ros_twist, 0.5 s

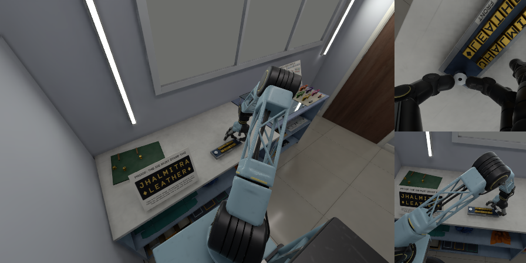R 569 -545 847, 1 0 -100, 80 61 0, 17, tips 0 -21 159, 30 95 176, 0 19 161, -30 94 176. Base. Camera 11 160 1731, 62 -37 -69, -52 -86 0

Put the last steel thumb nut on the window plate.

twist: {linear: {x: 0.001, y: 0.000, z: -0.004}, angular: {x: 0.00, y: 0.00, z: 0.00}}
gripper: {position: 0.002}
thumb: {thumb_x: 0.000, thumb_y: 0.002, thumb_z: -0.001}
index: {index_x: 0.000, index_y: 0.000, index_z: 0.000}
middle: {middle_x: 0.000, middle_y: -0.004, middle_z: -0.001}
ring: {ring_x: 0.000, ring_y: 0.000, ring_z: 0.000}
cmd_vel: {linear: {x: 0.000, y: 0.000}, angular: {z: 0.000}}
